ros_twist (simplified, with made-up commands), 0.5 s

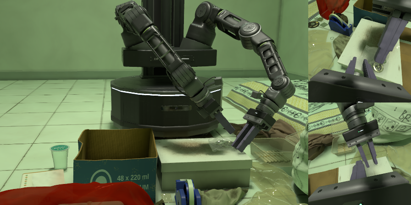R 611 134 167, 1 67 -75, 100 -1 0, 0. L 656 150 119, 14 -63 -76, -99 -13 -6, 25. Camera 1707 -281 511, -97 12 -21, 12 99 1

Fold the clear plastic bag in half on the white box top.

right_twist: {linear: {x: -0.028, y: 0.033, z: -0.051}, angular: {x: 0.00, y: 0.00, z: 0.00}}
right_gripper: {position: 0.000}
left_twist: {linear: {x: 0.000, y: 0.000, z: 0.000}, angular: {x: 0.00, y: 0.00, z: 0.00}}
left_gripper: {position: 0.025}
